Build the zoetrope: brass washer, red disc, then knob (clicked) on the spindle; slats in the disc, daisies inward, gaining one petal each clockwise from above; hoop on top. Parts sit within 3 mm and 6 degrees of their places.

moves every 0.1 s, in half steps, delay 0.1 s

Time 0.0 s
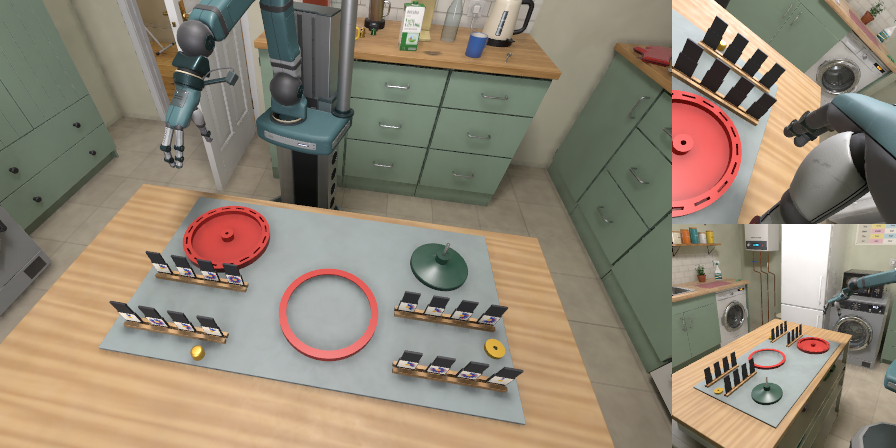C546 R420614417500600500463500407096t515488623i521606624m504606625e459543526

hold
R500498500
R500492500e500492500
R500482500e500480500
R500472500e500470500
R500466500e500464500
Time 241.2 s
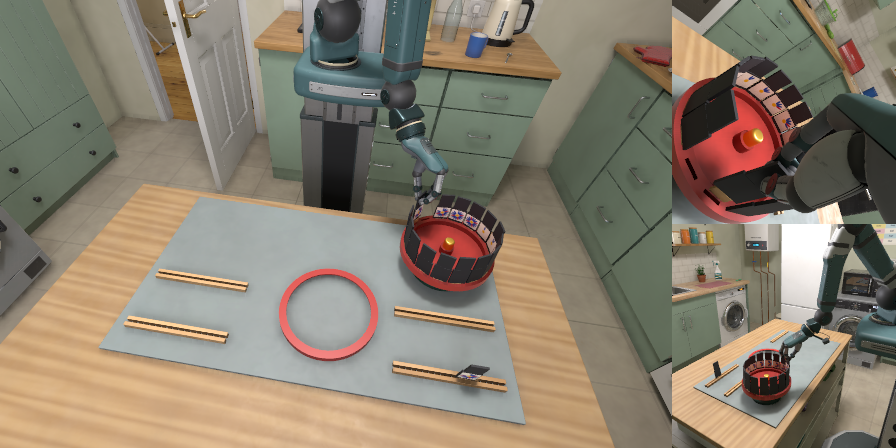C546 R556625393493596474567485427000t516538624i521552626m504554625e530492440

R500510500
R498510500
R498510500
R500510500
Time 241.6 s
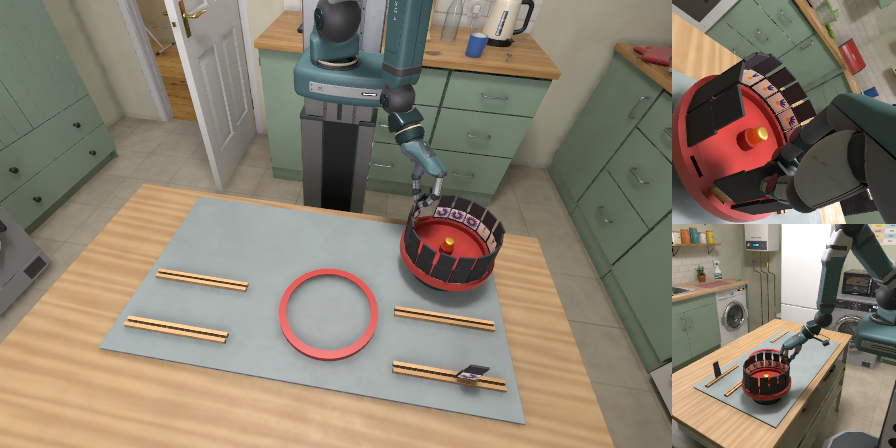C546 R556628393493596474567485427000t516538624i521552626m504554625e531493438

hold
R500502500
hold
hold
R500506500
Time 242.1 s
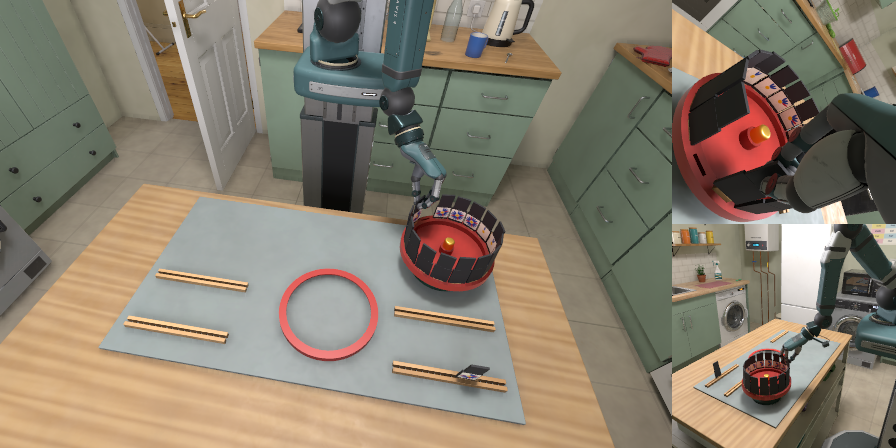C546 R556628393493596474567485427000t516538624i521552626m504554625e531494437

R502512502502500500500
R504510502506502500500
R508502504510504498500
R512498506516508497500
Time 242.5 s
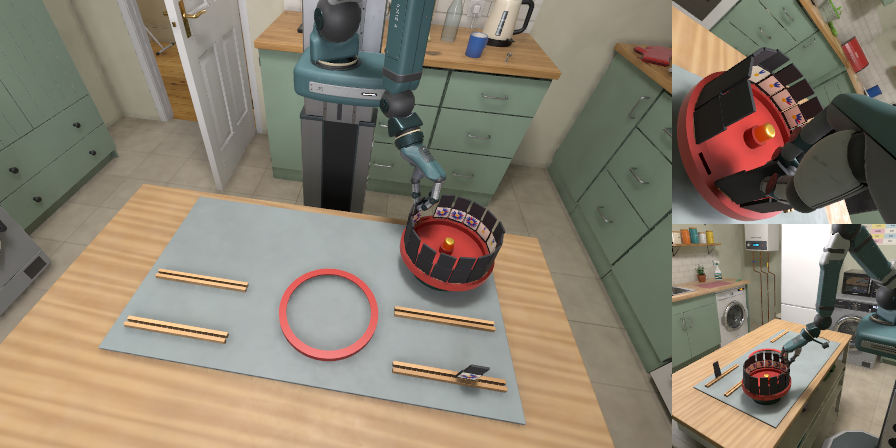C546 R557630393493597476567487427000t516538624i521552626m504554625e532495436

R514498506520510497500
R516500505520512497500
R516498505518510497500
R512498506514508498500
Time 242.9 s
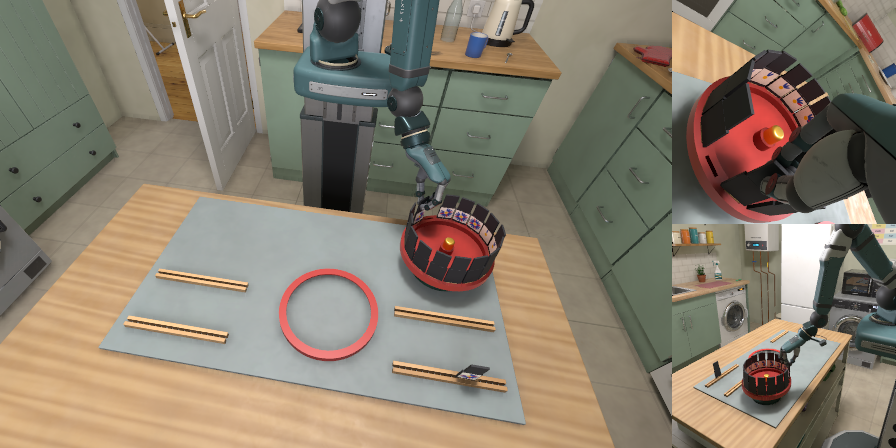C546 R560630395494599489561495421000t516538624i521552626m504553625e532493438

R508500504508506498500t502508498i499494498m500499500
Rt500503499i500498499m499500500
R502500502502500500500t500499500i500501500m500501500
Rt500497500i500503500m500503500
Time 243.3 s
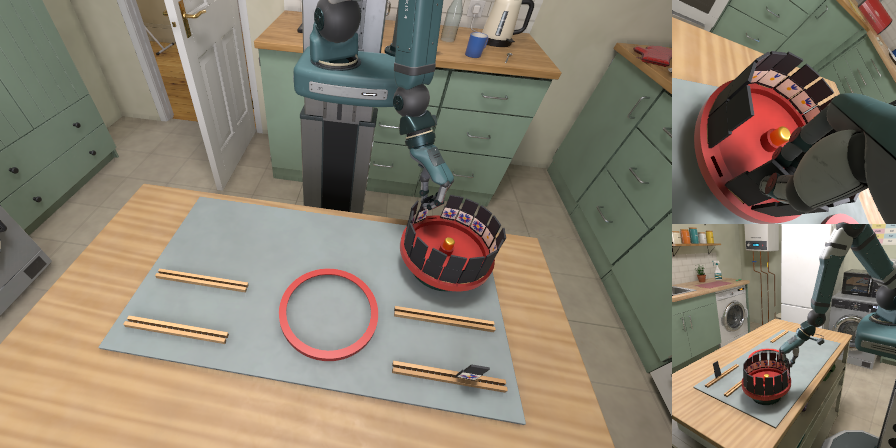C546 R561630395495600496558499418000t516538624i521553626m504553625e532493439

Rt500495500i500505500m500506500
Rt499492500i500511500m500508501
Rt499495500i500508499m500506500
Rt499498500m500504500
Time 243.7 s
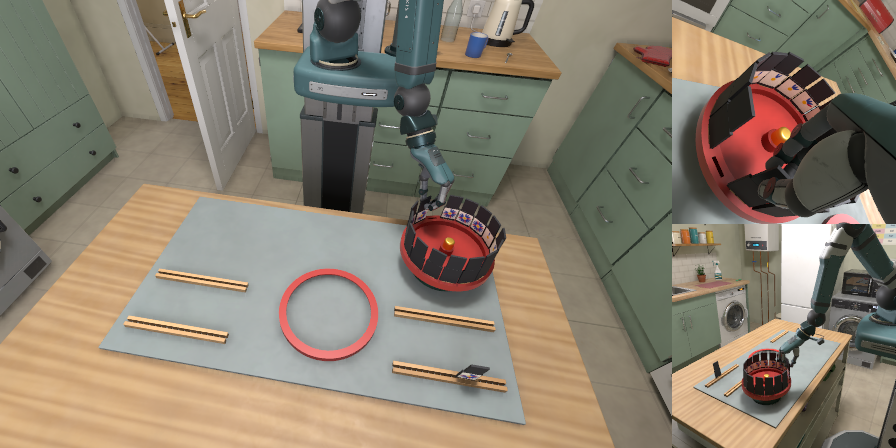C546 R562630396495600496558500418011t516533624i521558626m504559625e532493440

Ri500501500
hold
Ri500499500
Ri500499500
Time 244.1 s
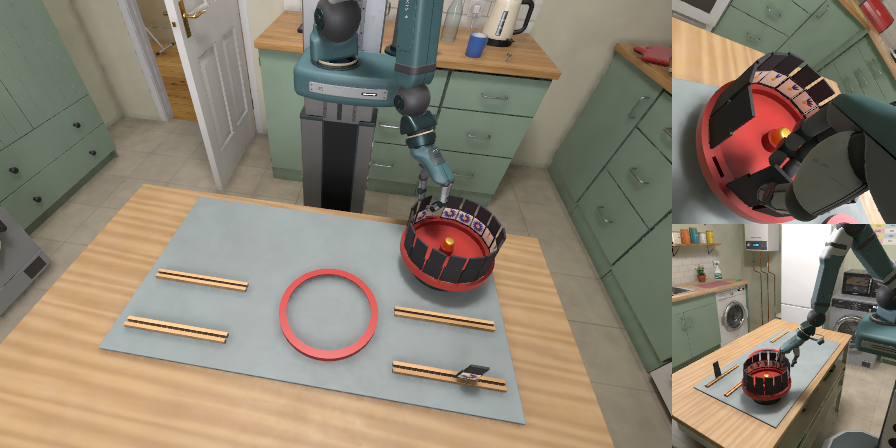C546 R562630396495600496558500419017t515531624i521563626m504562625e532493440

hold
hold
R500484500
R500466498
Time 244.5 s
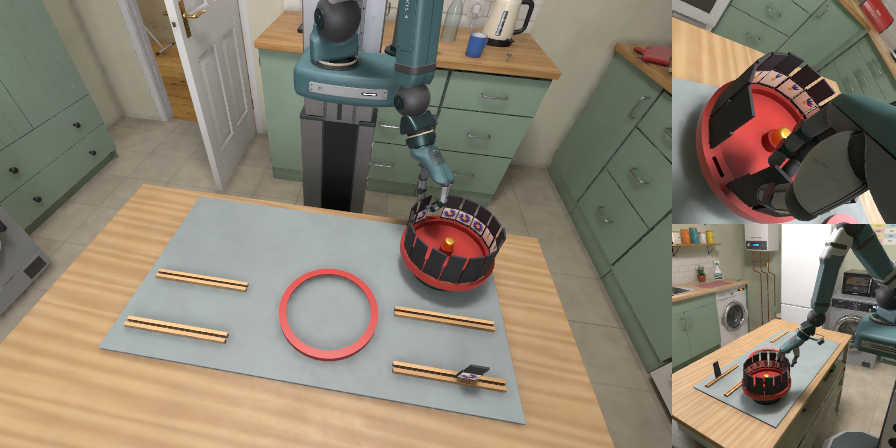C546 R562630396495600496558500418017t515531624i521562626m504562625e532493440

R500452494500502498500
R499450484502506498500
R503456458502512494500
R506466430504520492500i500501500m500501500
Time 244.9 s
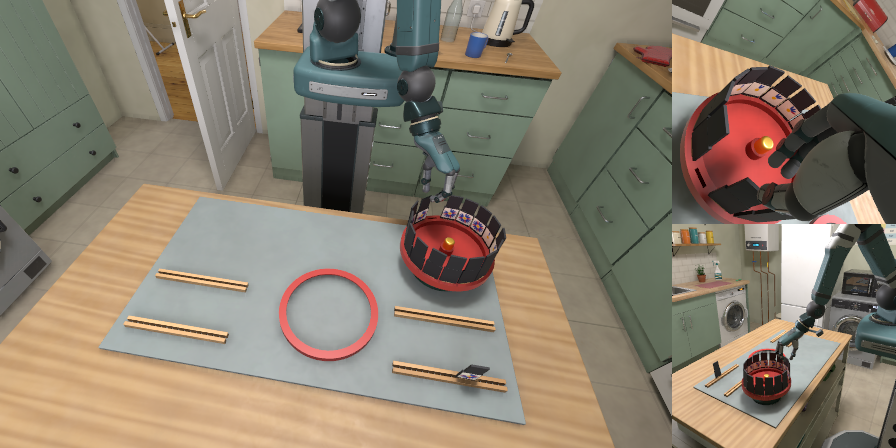C546 R562620393496600497555500417017t515531624i521562626m504562625e528487446

R507478408504526488500
R507488398504528488500
R505494394504528486500
R505500392502528486500
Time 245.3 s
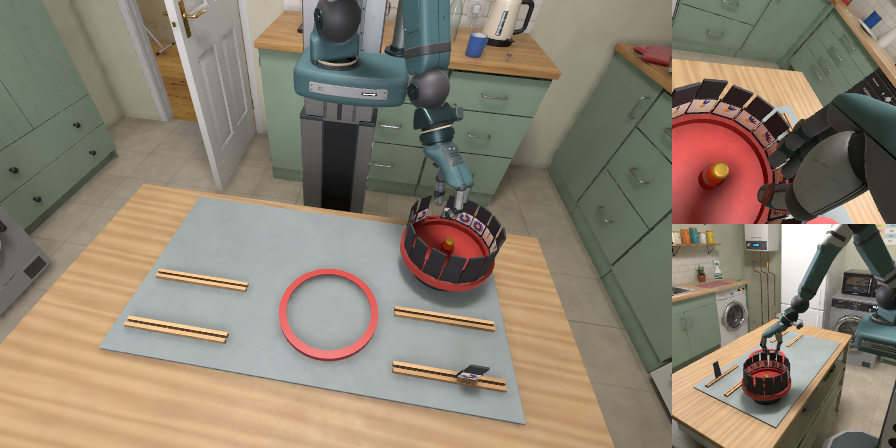C546 R564616374504600500539499408018t515531624i521563626m504563625e526489442

R505504392502526486500
R507506392502526486500
R507506392501526484500
R505506394501526484500
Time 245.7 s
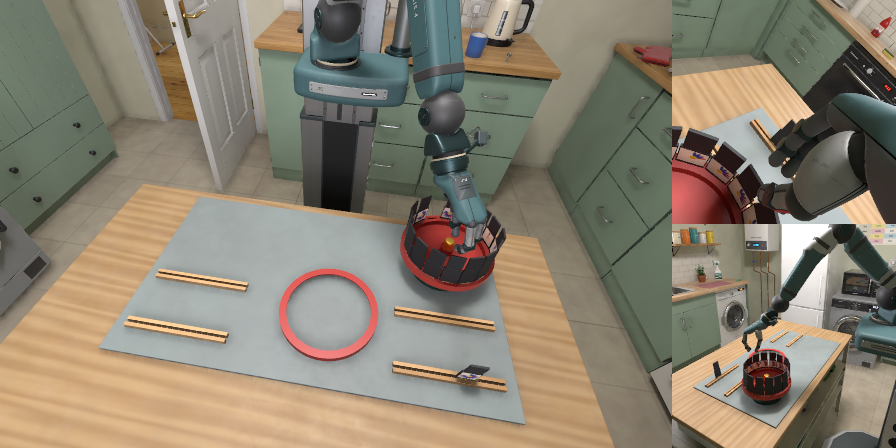C546 R566617351515599501520498402018t515531624i521563626m504563625e527497432

R505508394500524486500
R505512394500522486500
R505518394499522484500
R505522394499522484500
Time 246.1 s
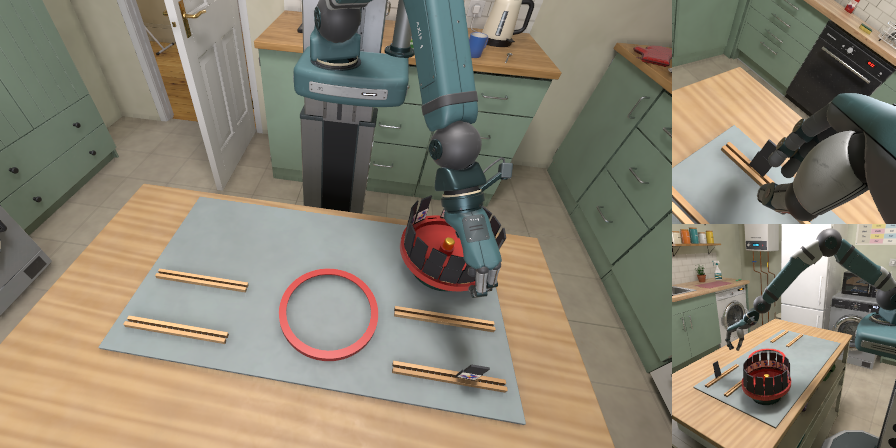C546 R568619329525597499503498400018t515531624i521563626m504563625e528509421

R505534400500522486500
R503546410500520486500
R502556432500514490500
R503560454498510492500
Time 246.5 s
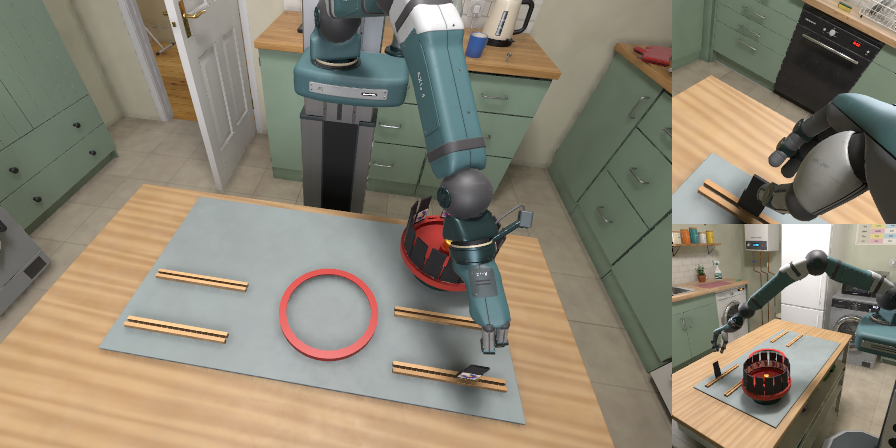C546 R569627309534594496488500401018t515531624i521563626m504563625e529527411

R501554476
R498542492
R498522500
R498508500
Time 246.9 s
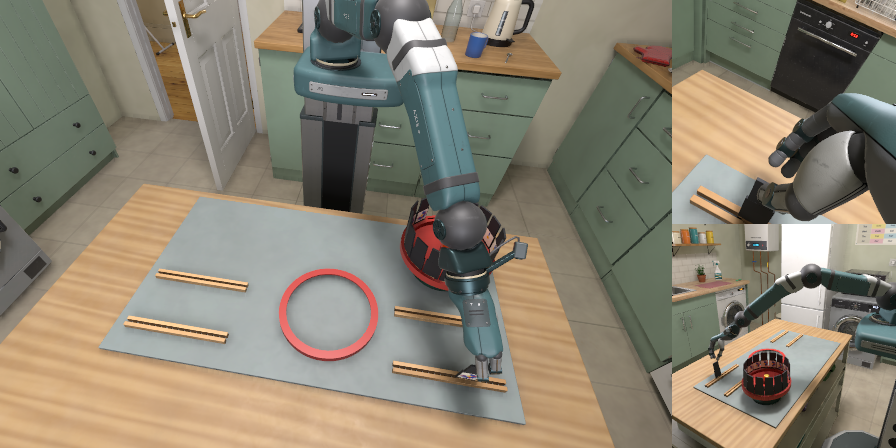C546 R570637304537593495485500401018t515531624i521563626m504563625e529540407

R500502500500500500500
R500500500
hold
R500500500
R498510494500498502500
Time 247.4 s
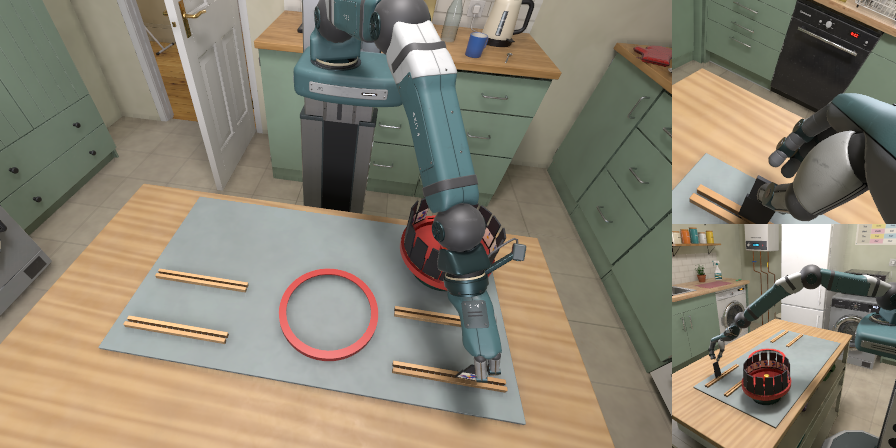C546 R570637304537593494485500401018t515531624i521563626m504563625e529541407

R498522486500498504500
R498532488
R500536496t500505500i500494500m500495500
R500532500
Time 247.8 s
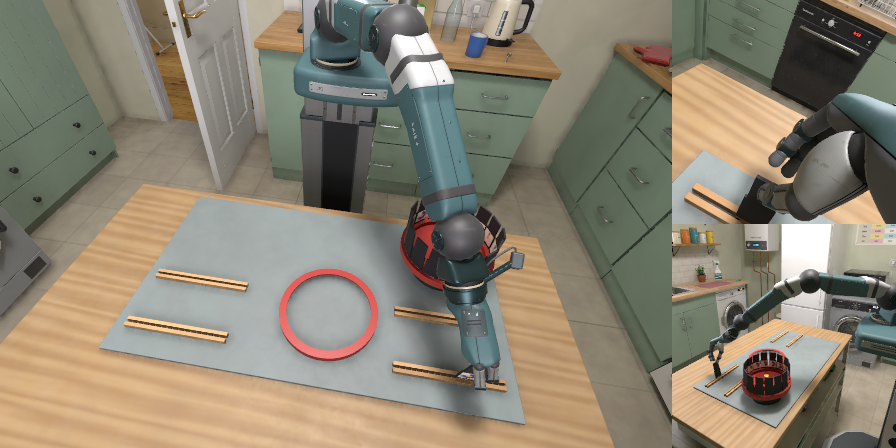C546 R569642303535593495486500401018t515531624i521563626m504563625e529548405

R500526500t500505500i500494500
R498514500t500505500i500494500m500495500
R498506502500500500500t500501500i500494500m500495500
Rt500499500i500494500m500495500
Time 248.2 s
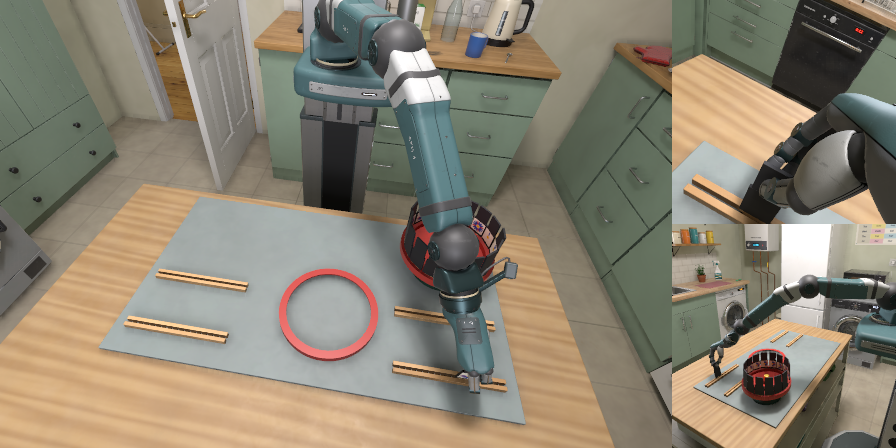C546 R569646303535593495486500401007t515535625i521557626m504558625e529551405

R500498500m500495500
R500482498t500504499i500497499m500500499
R500462500t501509498i500495498m500500499
R500432504t501513496i499494497m500500499
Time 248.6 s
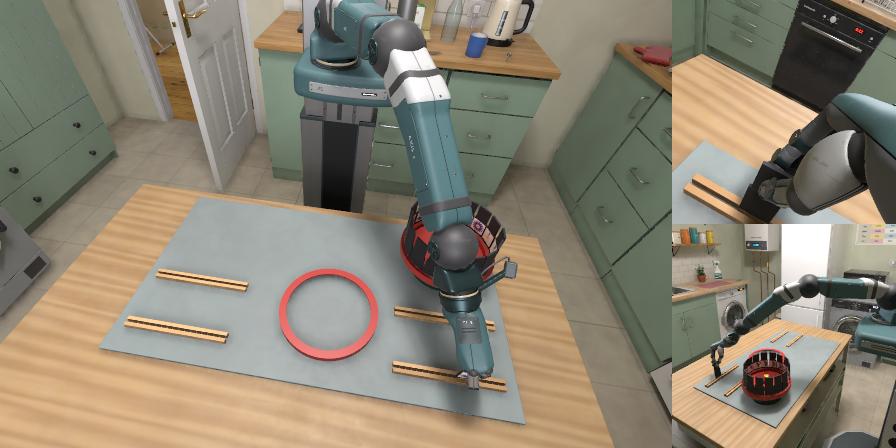C546 R569645303535593495486500401003t515534625i521552626m504552625e529550405

R500410510m500498499
R499398524500498500500i499493497m500496499
R499396538
R500402556500496500500m501496498
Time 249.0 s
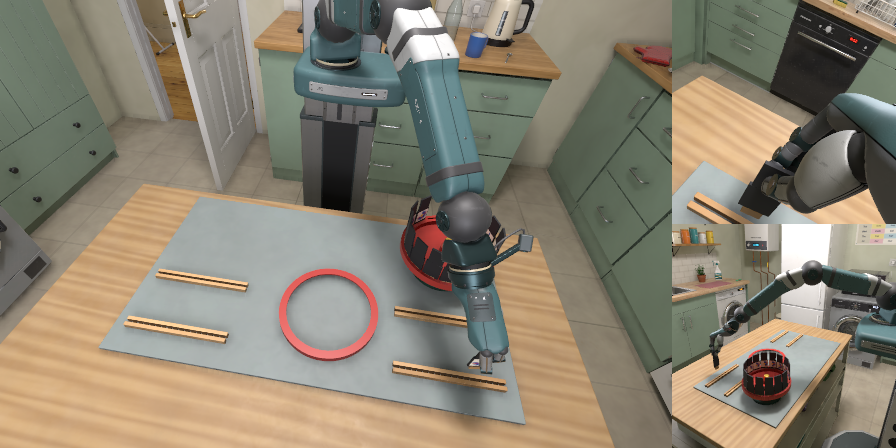C546 R569628305535593495486500401000t515538624i521552626m504554625e529534408

R500412570
R501428586500494502500
R501442596500494502500
R501456604500494500500
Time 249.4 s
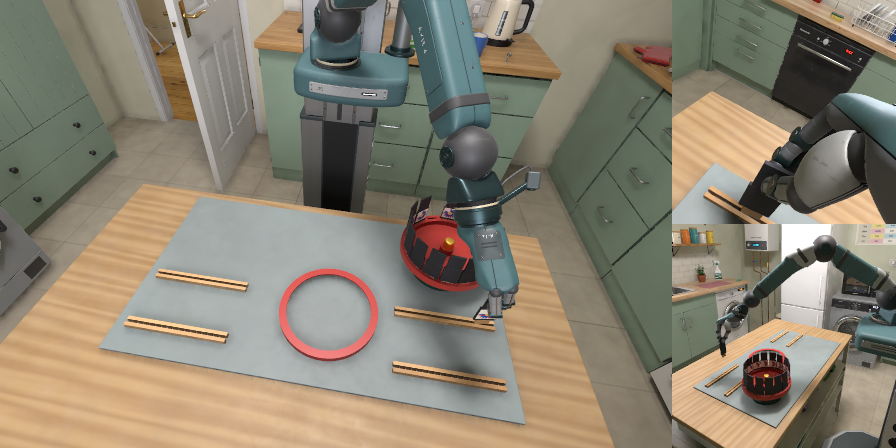C546 R569610319535593495489498401000t515538624i521552625m505553624e527511419

R501466608500494500500
R504474612500492500500
R502478614502492502500
R502480614502490502500
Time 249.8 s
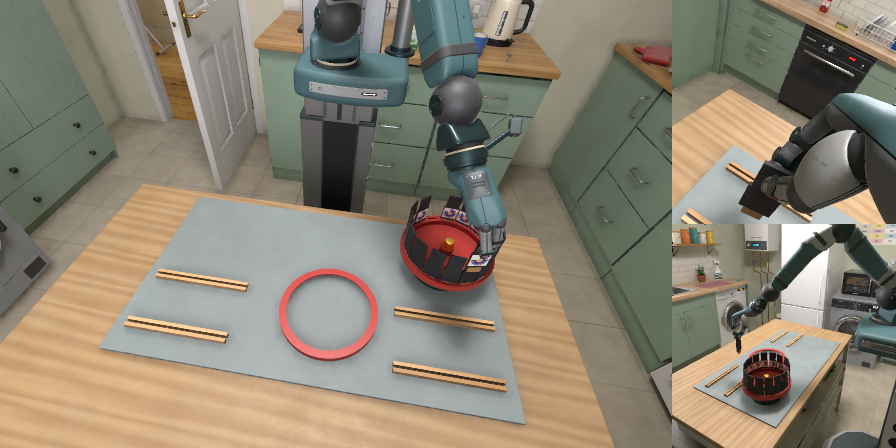C546 R569602341536593495494497400000t515538624i521552625m505553624e525495433

R504480614500490500500
R504480612500490500500
R504482614500490500500
R502490614500488500500
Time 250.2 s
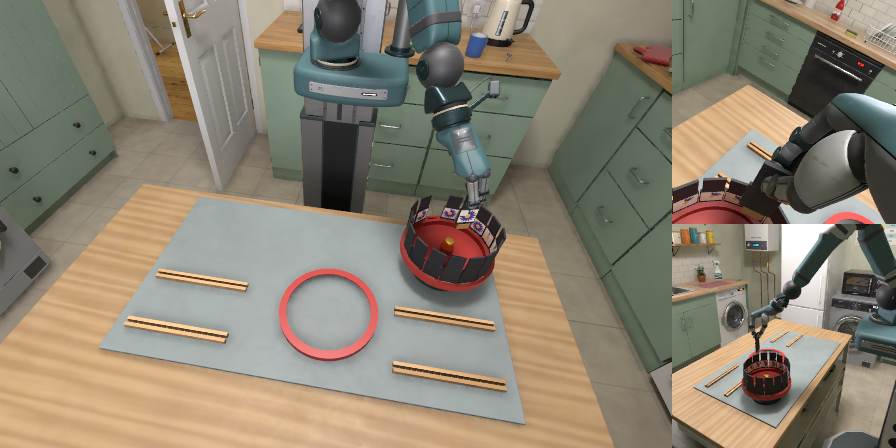C546 R568597365536593496500496400000t515538624i521552625m505553624e522484448

R502500614500486500500
R503518608502486500500
R505536596502488500500
R504558576500490500500
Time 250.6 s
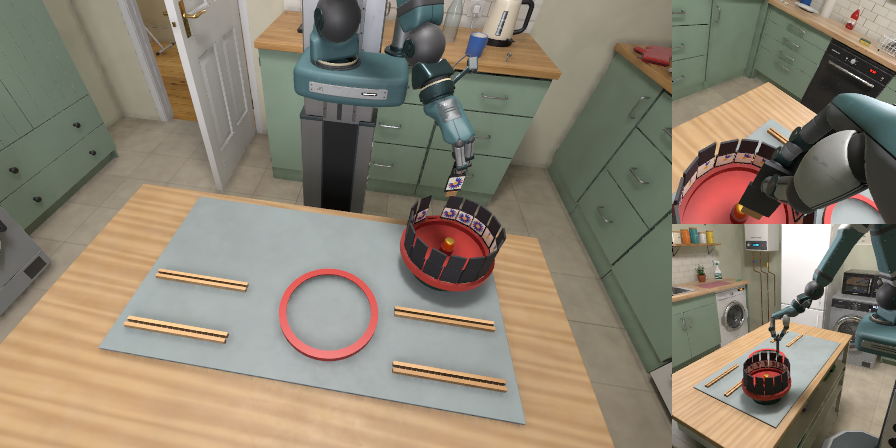C546 R568597388536593499509495400000t515538624i521552625m505553624e519478461

R504578556500492500500
R503590532
R503592516502498500500
R502574506
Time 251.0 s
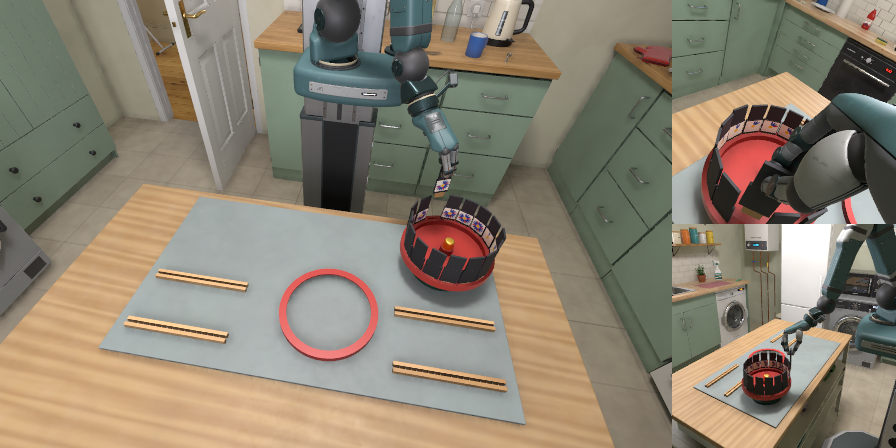C546 R568612400536593501514495401000t515538624i521552625m505553624e526483453

R502548502
R500522502
hold
R498500500
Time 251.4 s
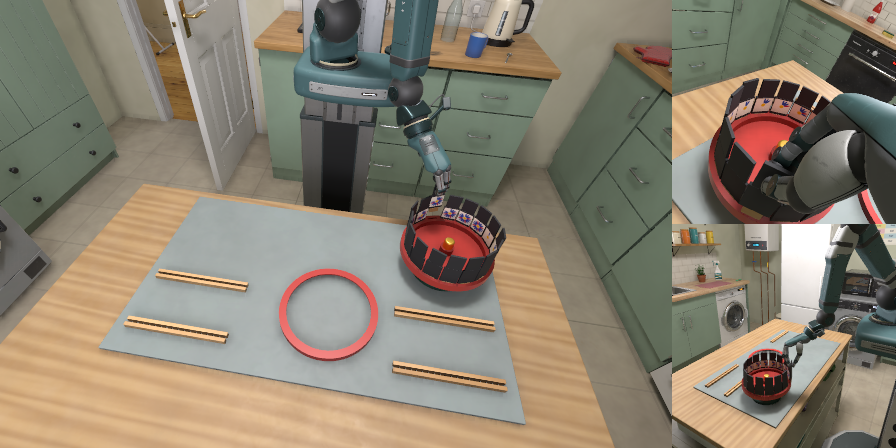C546 R569624401536593501515496401000t515538624i521552625m505553624e532491443

hold
R500500498t502510497m500496498
R504502488500498504500
R505504480500496506500
R503506484500496506500
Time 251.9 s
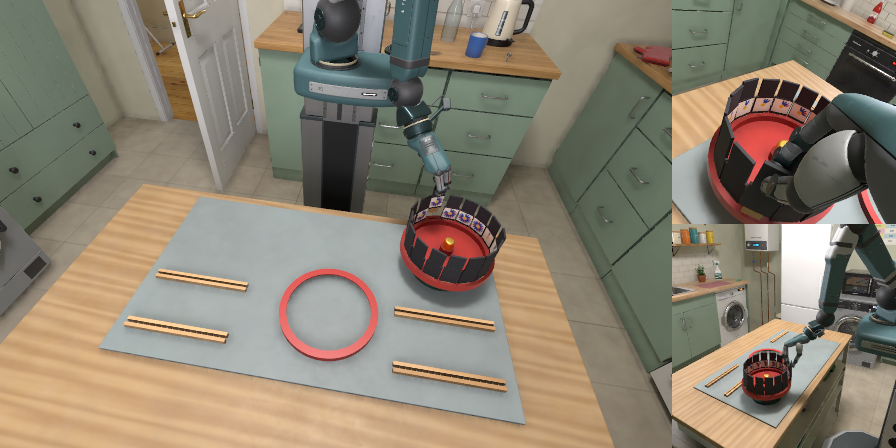C546 R569624400535594501515496401000t515538624i521552625m504553624e532491442

R500506494
R498508500
R500510500
R500510500
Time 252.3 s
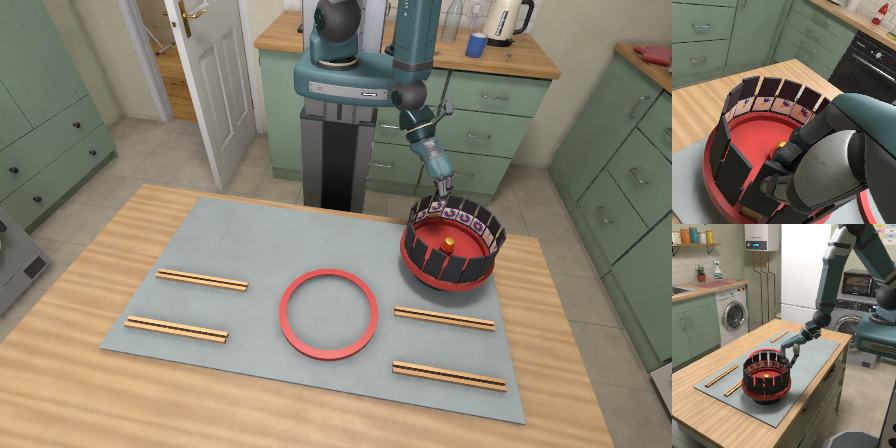C546 R569625398533594502517496402000t515538624i521552625m504553624e533492441

R500510500
R500510502
R500510500
hold
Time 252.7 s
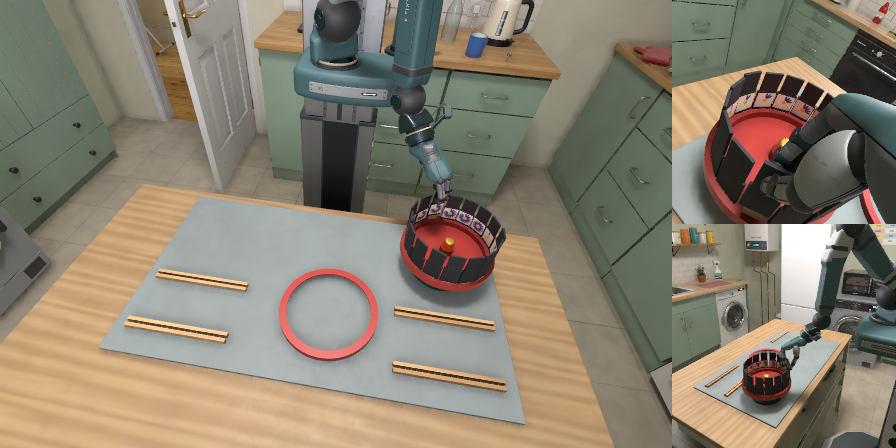C546 R569628398533594502517496402000t516538624i521552626m504553624e534494439

hold
hold
R500508500
R500516500502500500500
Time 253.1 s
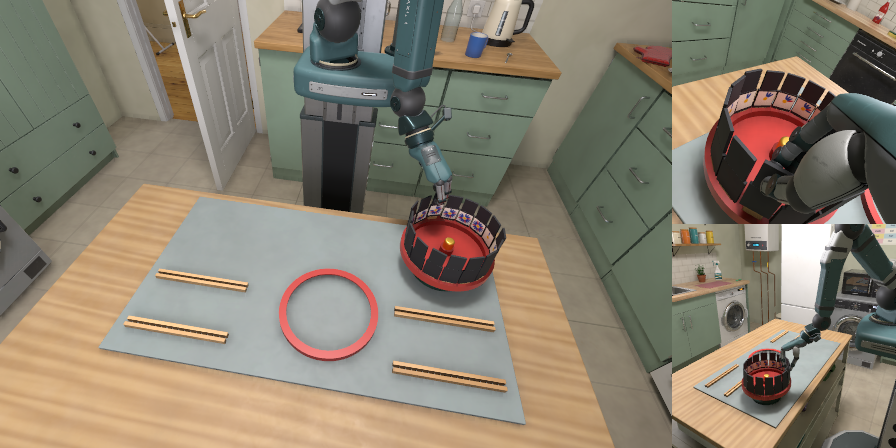C546 R569628398533594502517496402000t516538624i521552626m504553624e534494439

R500512502504500502500
R500502502506500504500t501508498i500495498m500498499
Rt500503499i500498499m500499499
Rt500499500i500501500m500501500
